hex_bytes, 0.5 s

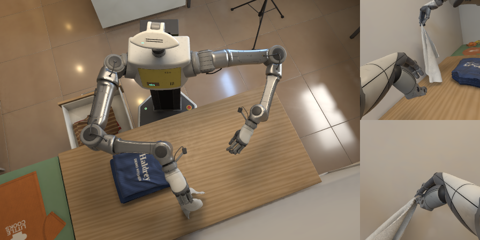R 34 1157 53, 25 79 -56, 32 -62 -72, 0, tips 19 54 131, 25 62 136, 6 51 131, -11 53 132. L 274 1388 337, -48 82 -32, 24 47 85, 33, tips 15 -26 134, 25 -76 135, 7 -75 136, -11 -76 131. Base. Camera 2459, 0 94 33, 100 0 0

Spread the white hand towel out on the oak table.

7F58017F7800800800FFF8008008008008008008008008008008008007FA8027FF800800800ACA800800800800800800800800800800800800800800800
